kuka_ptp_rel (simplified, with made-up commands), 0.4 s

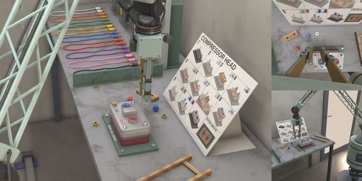R joints 85 40 97 0 43 55, 104 -797 123, 0 1 -100, -65 76 1, 37. Torso joints 99. Base. Camera -591 393 930, 45 -74 -50, -84 -54 3

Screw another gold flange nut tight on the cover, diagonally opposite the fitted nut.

PTP_REL {A1 1.68, A2 1.90, A3 -2.59, A4 -0.08, A5 0.39, A6 -34.32}
